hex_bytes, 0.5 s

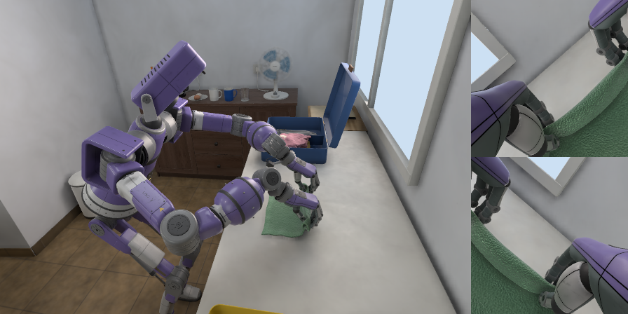R 194 640 680, 16 99 -4, 99 -17 -4, 5, tips 16 37 123, 21 58 125, 4 58 125, -13 53 121. L 228 641 838, 16 99 -4, -91 16 38, 4, tips 15 -37 124, 21 -57 126, 5 -56 126, -13 -50 122. Base. Camera 690, -4 49 87, 100 7 0

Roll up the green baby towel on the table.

7F47D481566D7B3811FFF8008008008008008008008008008008008007EA83881B99B7A180CFFF800800800800800800800800800800800800800800800
